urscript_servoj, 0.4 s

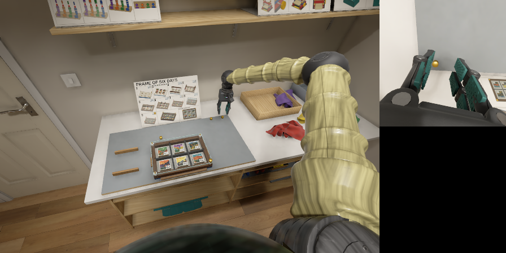R joints 106 52 41 70 115 61 -149, 829 -589 959, -1 1 -100, 40 92 1, 42. Torso joints 799. Base. Head -24 44. Camera 125 -34 1651, 66 -29 -70, -41 -91 0
servoj([1.8467, 0.9064, 0.7226, 1.2284, 2.0016, 1.0642, -2.5968])
rq_move(160)
set_torso([0.799])
set_base([0.000, 0.000, 0.0000])
set_head([-0.4179, 0.7712])

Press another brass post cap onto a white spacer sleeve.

servoj([1.7342, 0.8550, 0.7556, 1.0816, 2.0403, 1.0306, -2.6502])
set_head([-0.4157, 0.7712])
